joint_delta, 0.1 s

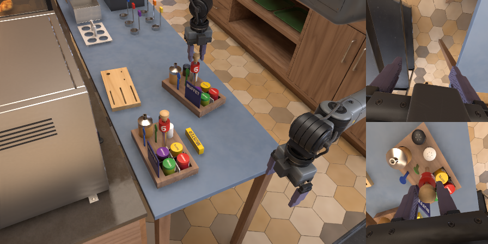R joints 60 74 -105 130 -58 -34 53, 231 -320 187, 0 0 -100, -99 11 0, 36. L joints -29 -5 10 129 4 -99 -15, 255 298 179, 0 0 -100, 0 -100 0, 94. Torso joints 628. Base. Camera 698 591 851, -30 -64 -71, -92 38 5

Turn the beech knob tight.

R529498468500507504213500 B500500500
